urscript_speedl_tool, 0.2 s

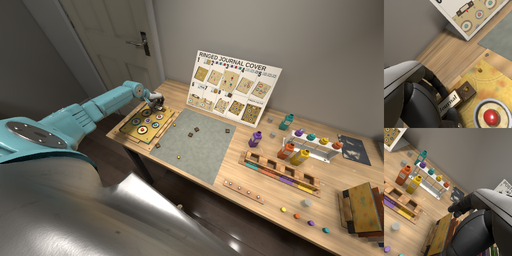R 446 369 40, 0 100 0, 56 0 83, 96, tips 15 -12 123, 21 106 124, 4 106 125. L -192 576 610, 0 100 0, -48 0 -88, 12, tips 18 -28 107, 18 -64 108, 6 -45 63. Base. Head 34 51. Camera 599, 0 78 63, 100 0 0

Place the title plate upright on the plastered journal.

speedl(in_tool([0.000, 0.000, 0.000, 0.00, 0.00, 0.00]), a=5) # right
rq_move(0) # right
set_thumb([0.000, 0.000, 0.000]) # right
set_index([0.000, 0.000, 0.000]) # right
set_middle([0.000, 0.000, 0.000]) # right
speedl(in_tool([-0.001, 0.001, 0.025, 0.00, 0.00, 0.00]), a=5) # left
rq_move(255) # left
set_thumb([-0.003, 0.014, 0.005]) # left
set_index([-0.001, -0.021, 0.008]) # left
set_middle([0.000, 0.000, 0.000]) # left
set_base([0.000, 0.000, 0.00])
set_head([0.00, 0.00])
